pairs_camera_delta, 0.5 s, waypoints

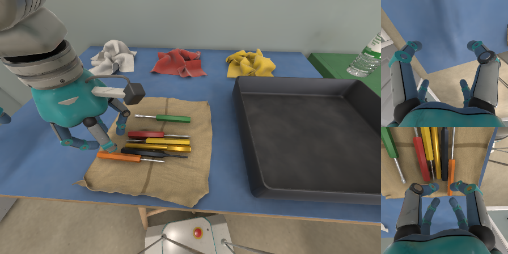R -156 18 268, 0 62 78, -78 49 -39, 32, tips 0 -23 123, 23 0 123, 0 23 123, -23 0 123. L -376 2 230, 1 62 78, 93 -29 22, 107, tips 0 60 123, 60 0 123, 0 -60 123, -60 0 123. Base. Head -9 52. Camera 278, 0 -62 -79

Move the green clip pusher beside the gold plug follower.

R: position x=+38 y=-28 z=+17 rotation rx=+0.0 ry=+0.0 rz=+0.0 grip=+1 thumb thumb_x=+0 thumb_y=+0 thumb_z=+0 index index_x=+0 index_y=+0 index_z=+0 middle middle_x=+0 middle_y=+0 middle_z=+0 ring ring_x=+0 ring_y=+0 ring_z=+0 | L: position x=+24 y=-1 z=+4 rotation rx=-0.1 ry=-4.6 rz=-5.1 grip=-32 thumb thumb_x=+0 thumb_y=-13 thumb_z=+0 index index_x=-21 index_y=+0 index_z=+0 middle middle_x=+0 middle_y=+22 middle_z=+0 ring ring_x=+22 ring_y=+0 ring_z=+0 | base forward=+0 left=+0 turn_left=+0.0
